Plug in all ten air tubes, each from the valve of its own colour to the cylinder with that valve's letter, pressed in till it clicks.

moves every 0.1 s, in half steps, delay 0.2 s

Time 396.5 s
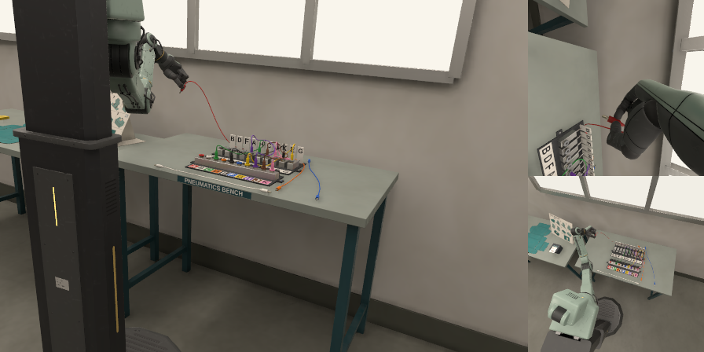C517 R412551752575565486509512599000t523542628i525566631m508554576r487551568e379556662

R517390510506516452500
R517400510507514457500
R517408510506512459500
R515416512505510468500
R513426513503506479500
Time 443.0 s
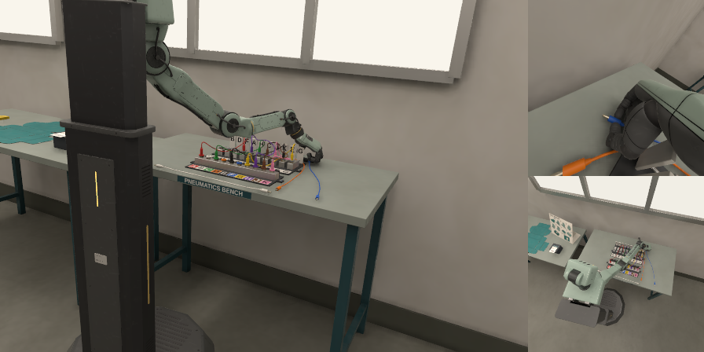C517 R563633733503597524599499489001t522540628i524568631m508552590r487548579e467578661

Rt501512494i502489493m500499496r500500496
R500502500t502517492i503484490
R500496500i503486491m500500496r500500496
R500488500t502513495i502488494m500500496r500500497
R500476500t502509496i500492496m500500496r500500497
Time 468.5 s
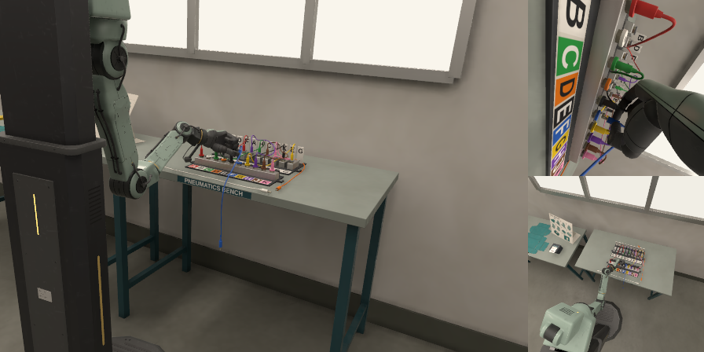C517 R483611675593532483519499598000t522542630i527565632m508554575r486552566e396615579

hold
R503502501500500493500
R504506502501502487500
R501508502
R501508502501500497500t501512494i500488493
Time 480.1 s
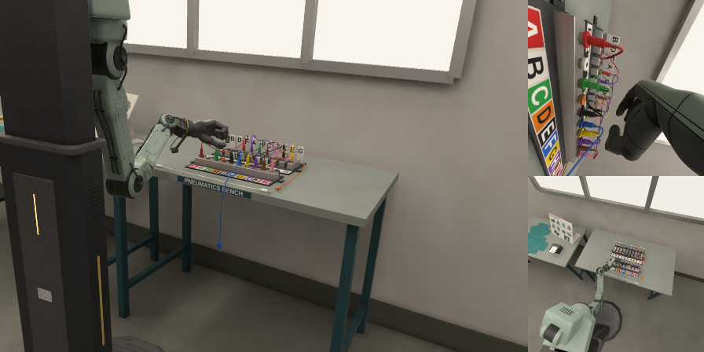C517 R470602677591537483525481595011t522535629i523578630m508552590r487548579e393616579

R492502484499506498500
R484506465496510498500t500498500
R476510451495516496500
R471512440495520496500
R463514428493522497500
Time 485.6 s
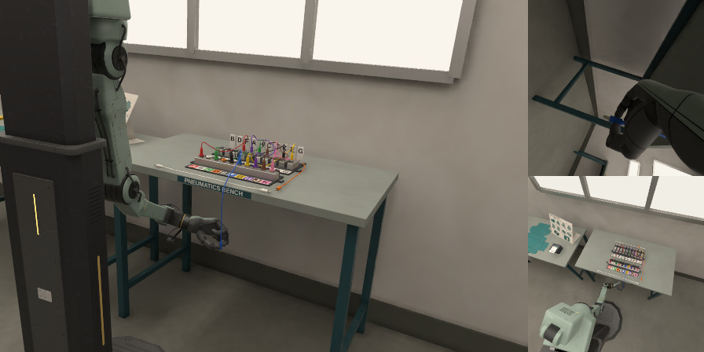C517 R472693625569538439567496574002t522540629i525570631m508552589r487548580e392617571

Rt501508496i501492496m500500498r500500498
Rt502515492i503486492m500500496r500500496
Rt502518491i503483491
Rt502518491m500500496r500500496
Rm500500496r500500497
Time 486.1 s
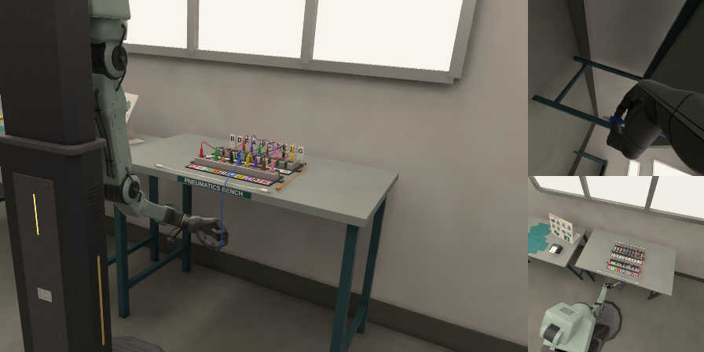C517 R472693625569538439567496574000t521542628i527566630m508552586r487549576e392617571

Rm500500496r500500497
Rm500500496r500501497
hold
Ri501484490m500500496r500501497
hold
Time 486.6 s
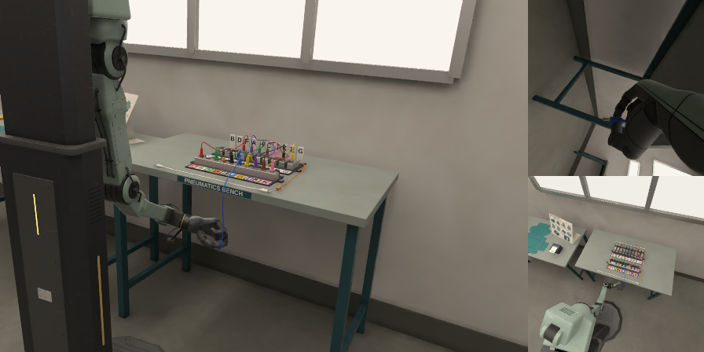C517 R472693625569538439567496574000t521543628i527566630m508552580r487549572e392617571

R499498498m500501497r500501497
R490490485502502496500
R481478472504506495500
R474462462506508491500t504518491m500501499r500501499
R470448455510510486500
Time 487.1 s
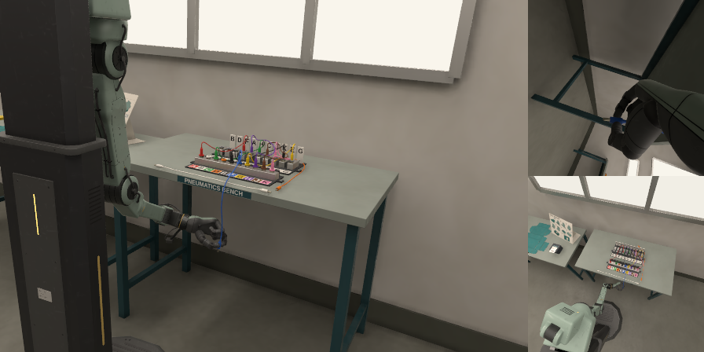C517 R470691622569537438569494572000t521543628i527566630m508553576r487551568e391618566

R471428457512512482500
R473408460511514480500
R475392466511514480500
R478380474511514480500
R484370484510512483500
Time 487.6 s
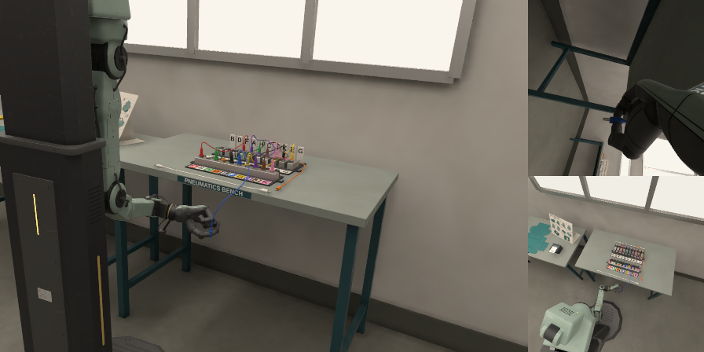C517 R461665610567534434574473562000t521543628i527566630m508554576r487551567e387618549

R492366496509510484500
R500366507505508487500
R506366520505504489500
R511366527503502491500
R512368533502500492500
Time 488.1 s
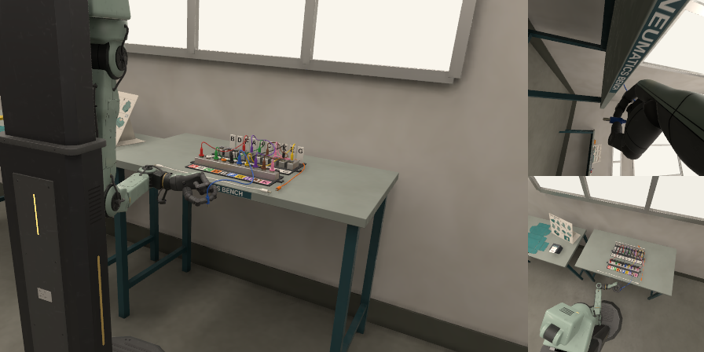C517 R460632610567533433574462555000t520543628i527566630m508554575r487551567e386618545

R512368535502498492500
R513368540502498492500
R513370544503496493500
R512372550501496494500
R511376555501494494500
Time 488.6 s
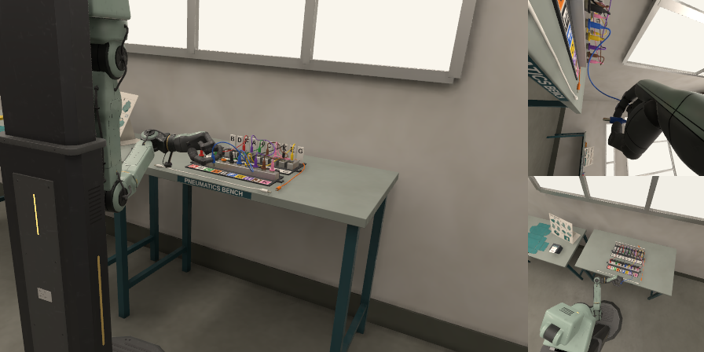C517 R463596621570531435571456555000t520543628i527566630m508554575r487551567e388619560

R512380560501494494500
R513386566501494494500
R515388572501492494500
R517394578499490496500
R520402586499490496500
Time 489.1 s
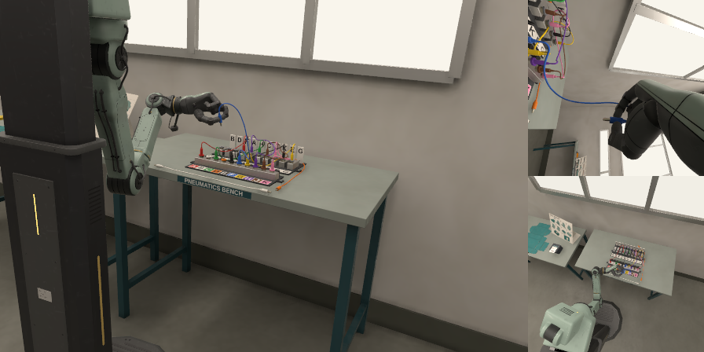C517 R467563638574529439566453558000t520543628i527566630m508554575r487551567e393613589

R524416595499490498500
R526430606499488498500
R530454615499486498500
R533478620498484501500
R534508622498484504500
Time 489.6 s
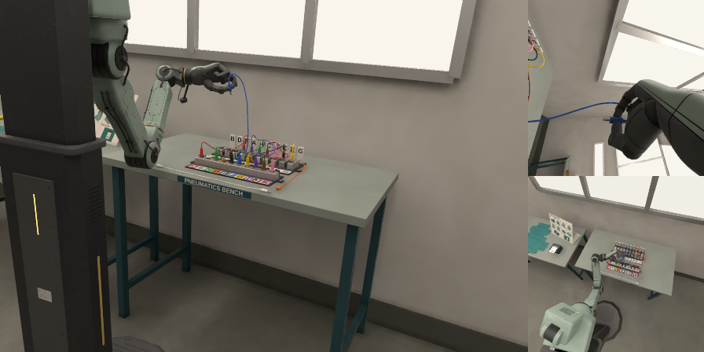C517 R475540670580527447559453565000t520543628i527566630m508554575r487551567e399597617

R533534620496484505500
R529558613496482505500
R527576607496482505500
R523592598496482508500
R519602589496482508500
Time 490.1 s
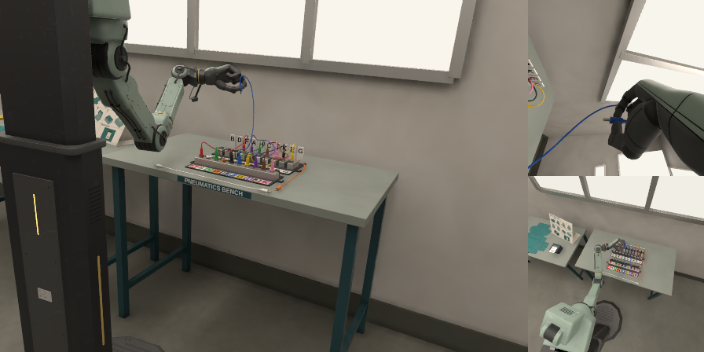C517 R484553702585529457552459575000t520543628i527566630m508554575r487551567e403587628

R512612581496482508500
R503616575495482511500
R488616564495482511500
R476616550495482511500
R470610535497484509500
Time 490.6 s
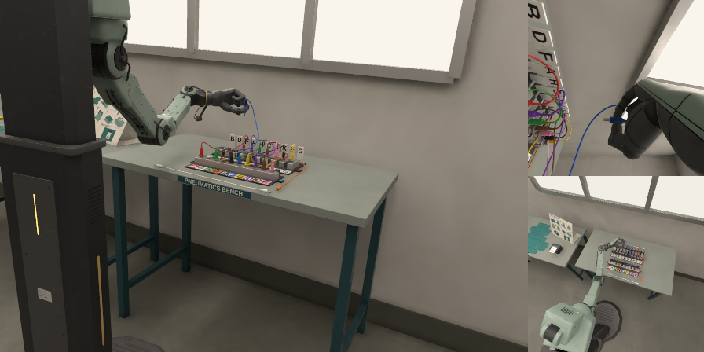C517 R485579722588533466544466583000t520543628i527566630m508554575r487551567e404583631

R473602521496486508500
R481592511496488508500
R489576505497492507500
R496554501498494504500
R499538498
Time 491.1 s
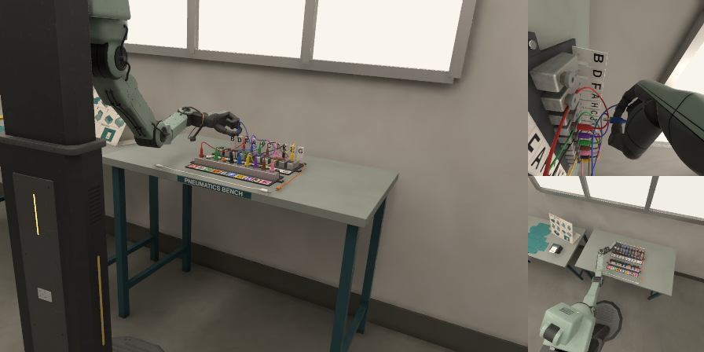C517 R479605728589538475537472589000t520543628i527566630m508554575r487551567e402586629

R502522499
R500512500499498503500
R500506500
hold
hold
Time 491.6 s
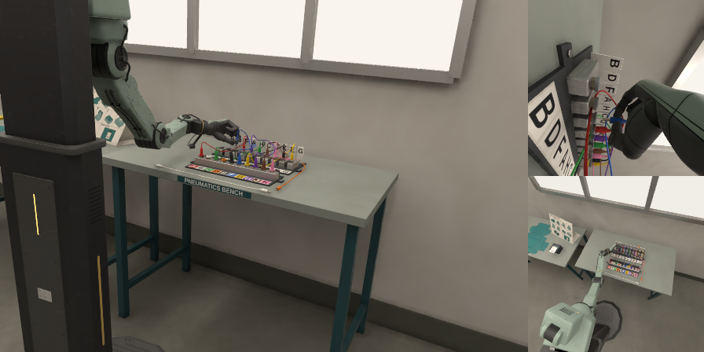C517 R479611728589539476535474590000t520543628i527566630m508554575r487551567e402587628

hold
R499508498501500494500
R497514499503502491500
R498514501503502493500
R498508501
R500508500
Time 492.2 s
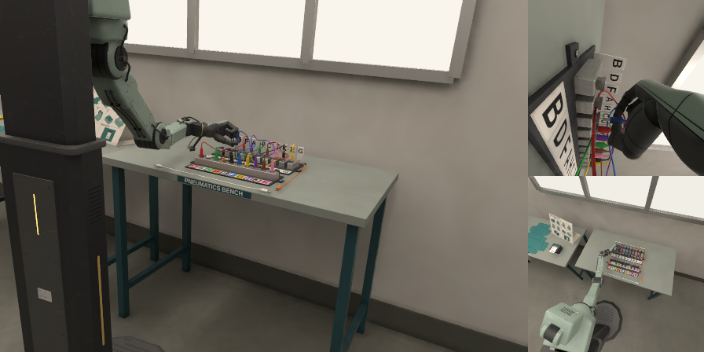C517 R479613728591535476535471589000t520543628i527566630m508554575r487551567e402586629

R502506499
R502504499
hold
hold
R500504500t505520489i503481488
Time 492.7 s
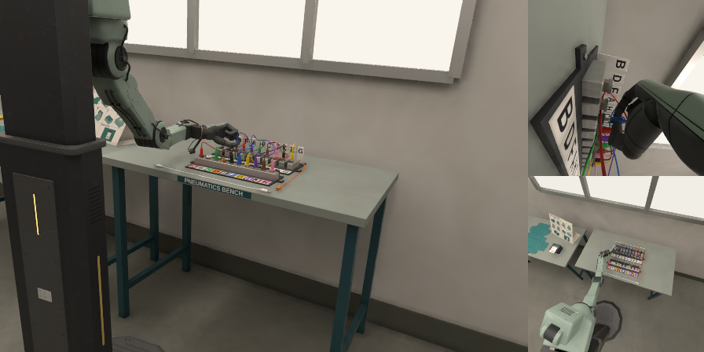C517 R479614728591535476535471589000t520543628i527566630m508554575r487551567e402586629

R500508500t506526485i504476484
R500510500t506527484i504476483
R500512500
R502514499i506475483
R502516499
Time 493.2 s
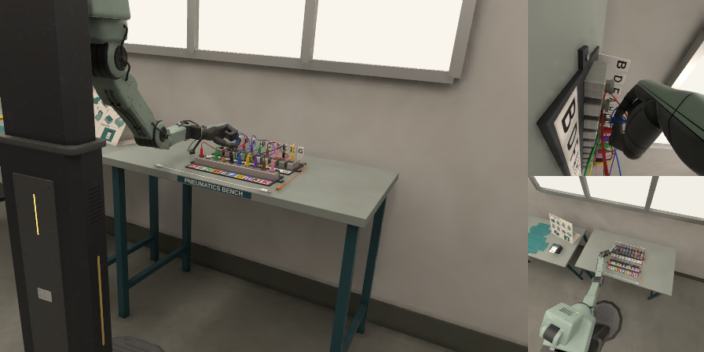C517 R479615728591535476535470589000t519544627i525566630m508554575r487551567e402585630

R502514499
R501516497
hold
hold
R502508499
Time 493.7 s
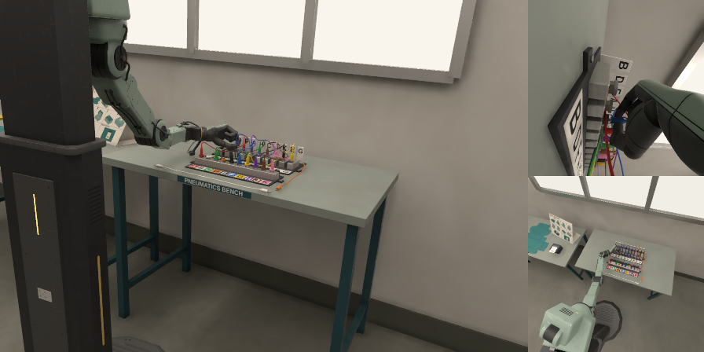C517 R479616728591535476535470589000t518544627i525567630m508554575r487551567e402584630

R502502499t507524486i505476484
R501500497t507518490i504483489m500499503r500499503
Rt505505498i501497497m500498509r500499506
Rt503496501i499507500m500499508r500496509
R502502499t503495501i499508501r500497508
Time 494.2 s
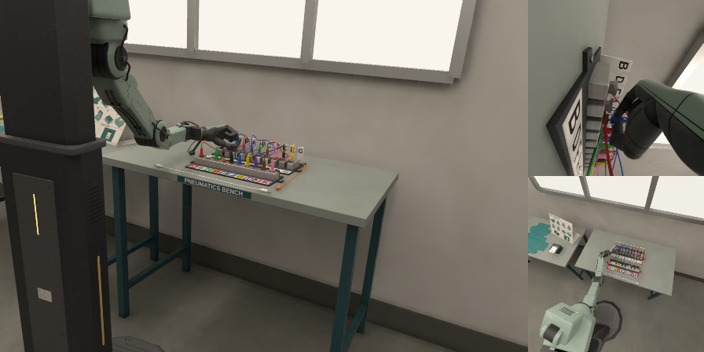C517 R479616728590535476535471589000t519543628i525567630m508553579r487550570e402585630

Rt503494501i499507501m500500503r500499506
Rm500500503
Rt500499500i500501500m500500505r500501502
R500496500i500499500
R500490500494498502500
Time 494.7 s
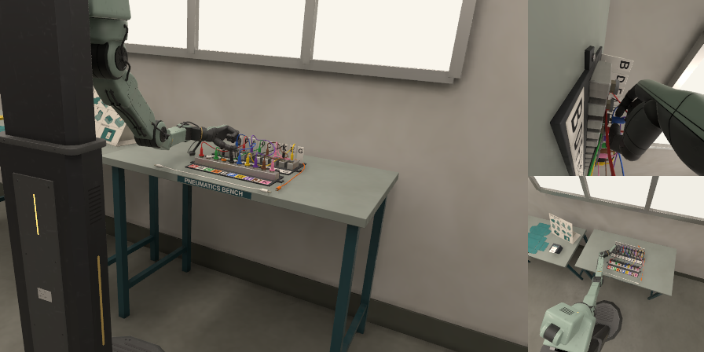C517 R479617728591535476535471589008t523537629i524576631m508553586r487548579e402585630

R500482500491496504500
R499478498489494505500
R497480499489494505500
R498488501492496503500
hold
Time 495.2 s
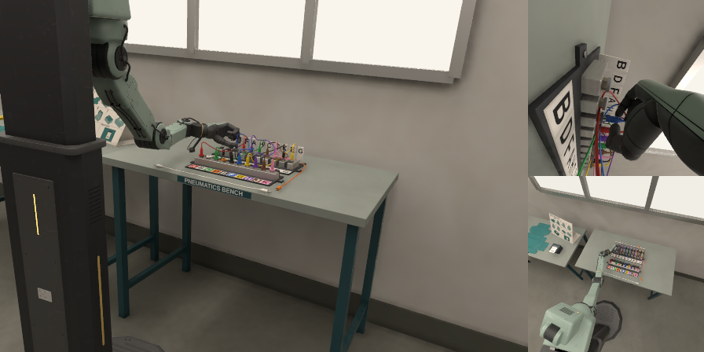C517 R479613728590536477532478592007t522538628i524575631m508553589r487549580e402587628

hold
Ri500498500
Rt500504500i501495500
hold
Ri501495500
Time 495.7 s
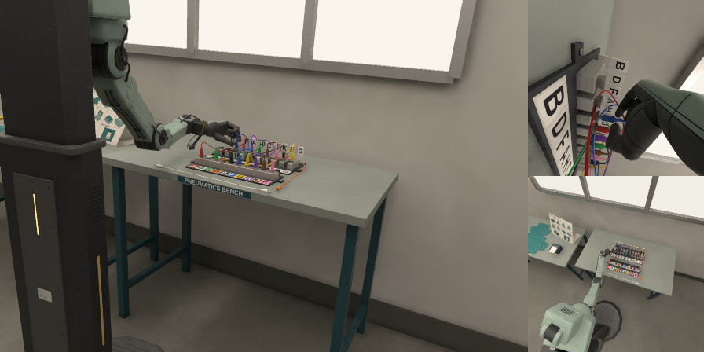C517 R479612728590536477532481593007t522538628i524574631m508553589r487549580e402587628

Rt500503500i500495500
Ri500495500
Rt500503500i500495500
Rt501503499i501496498
Rt502512494i503488493m500500497r500500497
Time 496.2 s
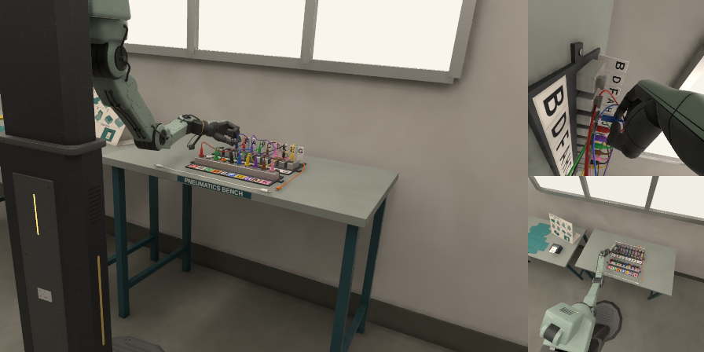C517 R479612728590536477532480593000t522542629i525567631m508553589r487549580e402587628

Rt503521488i504480486m500500496r500500496
Rt503521488i503480487
R499506498m500500496r500500497
R499510498t504521488i504480487m500500496r500500497
R499514498m500500496r500500497
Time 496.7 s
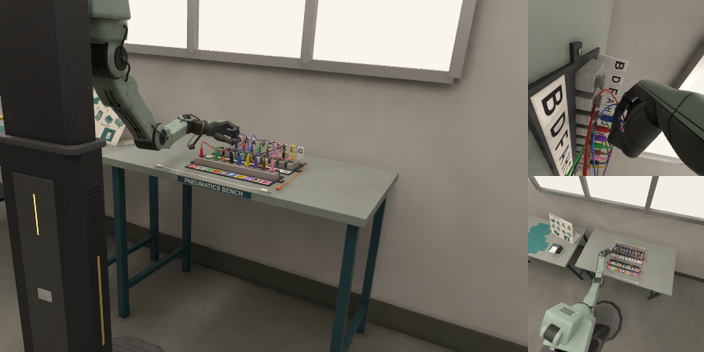C517 R479612728590536477532480593000t521546627i526564630m508553585r487549576e402587628

R499516498m500500496r500500497
R501520497m500500496r500501497
R501524497
R501528497m500501497r500501497
R501530497
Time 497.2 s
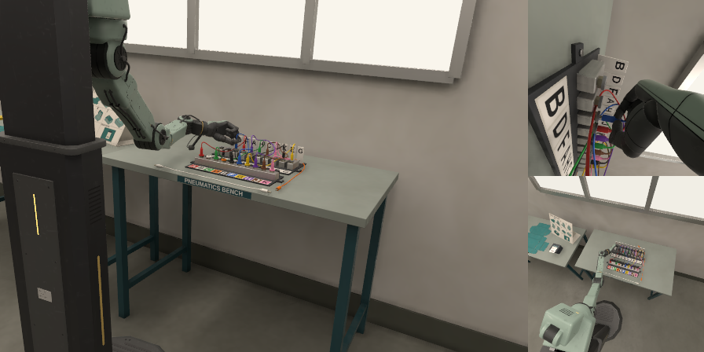C517 R479612728590536477531479593000t520546627i525564630m508553579r487549571e402587628

R501534494
R501536494i505479486m500500499r500501498
R501534494
R500536493
hold
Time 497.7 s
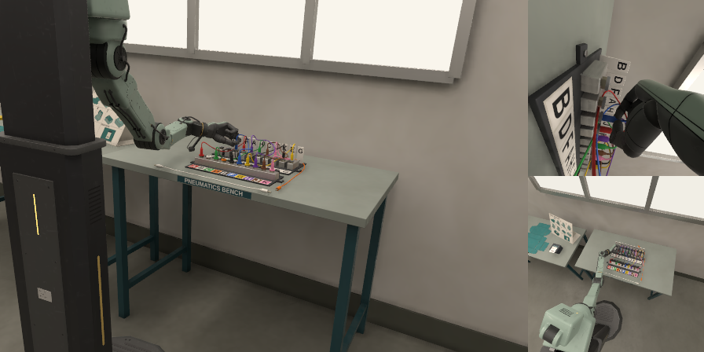C517 R479613728590536478532479592000t520547627i525565630m508554576r487551568e402587628

R499536496
hold
hold
R498518494
R498504494t506519489r500501500
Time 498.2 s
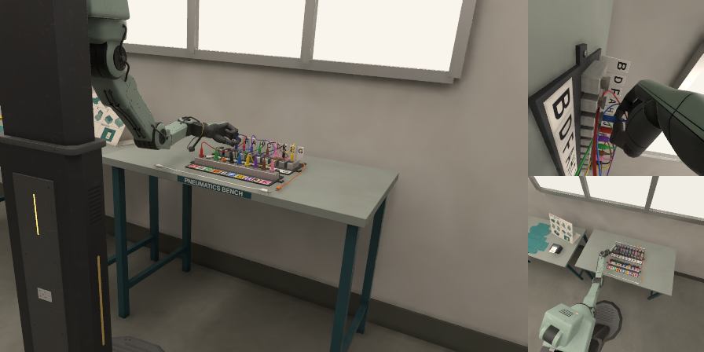C517 R479614728590537478532478592000t519547627i525565630m508554576r487551567e402587628

R499502496t505513493i503486491m500500503r500500503
Rt503500498i500500497m500499507r500497507
Rt502490502i499510500m500497510r500498508
Rt502488501i499511500m500499507r500499507
R499502498t501488503i498511501r500500506
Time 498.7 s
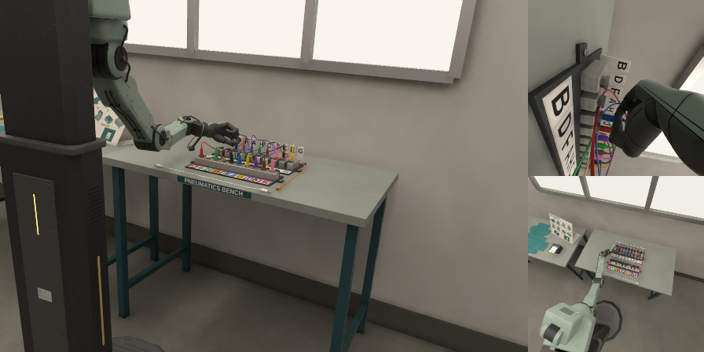C517 R479613727590537477532480593000t521545627i525569630m508552583r487549574e402588627

Rt500496501i499505501m499501504
Ri500501500
Rt500500499
R491496501
R482492505
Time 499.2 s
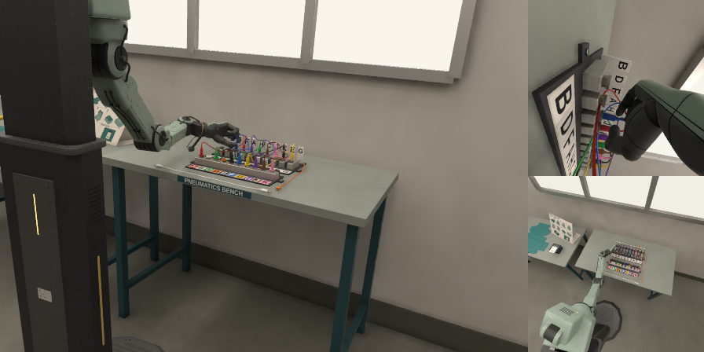C517 R479613727590536477532480593011t522535629i523578631m507552589r487549579e402588627

R476482507
R476472507
R481458503
R489446502
R494442502
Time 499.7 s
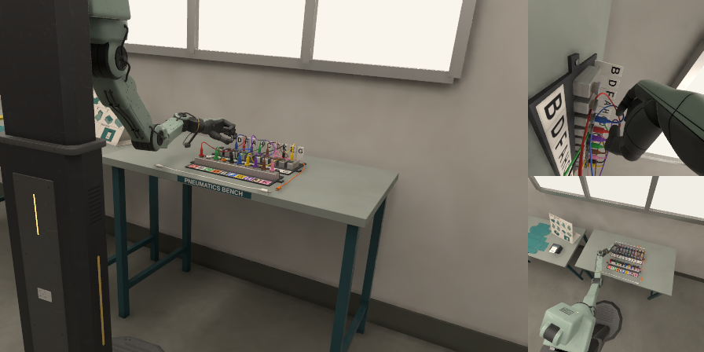C517 R473607729590536477531480593011t522535628i524578630m507552589r487549579e399588627

R494440502
R492440503
R494444502
R496466501
hold
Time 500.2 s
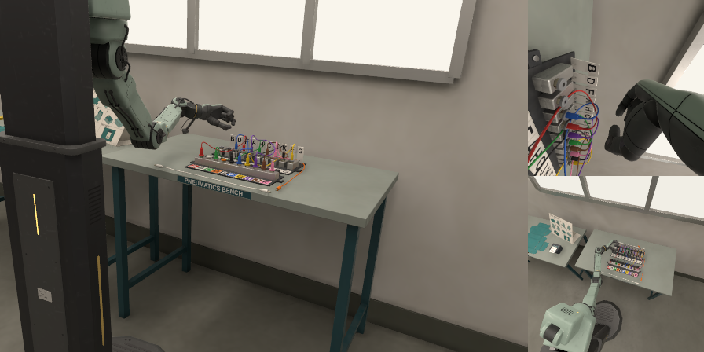C517 R471589729590536477531480593011t522535628i524578630m507552589r487549579e399586629

hold
hold
R500500500
R502496499501502502500
R507480496506504513500
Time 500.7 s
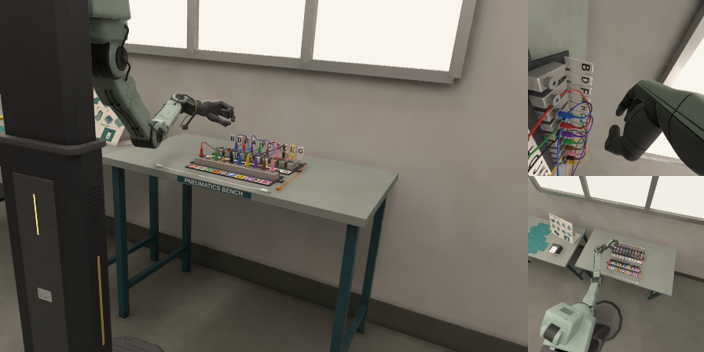C517 R471589729590536477532480593011t522535628i524578630m507552589r487549579e398586629

R515464494514508524500
R536466482520512533500
R559480472523514540500
R575498464524514542500
R586508459524514542500
